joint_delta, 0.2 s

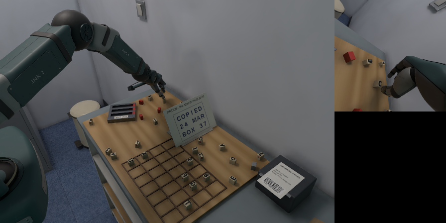R joints -29 66 72 -7 -27, 713 354 67, 35 -12 -93, 64 76 14, 16, tips 15 25 124, 15 68 125, 6 44 74. Torso joints 717. Base. Camera 207 -482 655, 43 69 -58, 82 -57 -6

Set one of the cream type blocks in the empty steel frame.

R490505488529316499t500500500i500500500m500500500 B500500500
